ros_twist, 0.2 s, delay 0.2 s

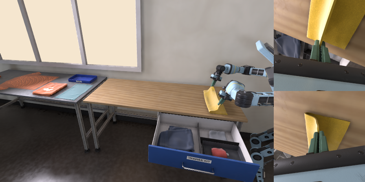R 608 -239 278, 20 32 -93, -77 -54 -35, 3. L 486 157 276, 33 11 -94, -90 -27 -35, 3. Base. Camera 455 1591 1031, 49 -76 -44, -85 -53 -3

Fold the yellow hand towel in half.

right_twist: {linear: {x: -0.069, y: -0.021, z: -0.076}, angular: {x: -0.10, y: -0.01, z: 0.19}}
right_gripper: {position: 0.001}
left_twist: {linear: {x: -0.071, y: -0.016, z: -0.071}, angular: {x: -0.02, y: 0.07, z: 0.01}}
left_gripper: {position: 0.000}
cmd_vel: {linear: {x: 0.000, y: 0.000}, angular: {z: 0.00}}
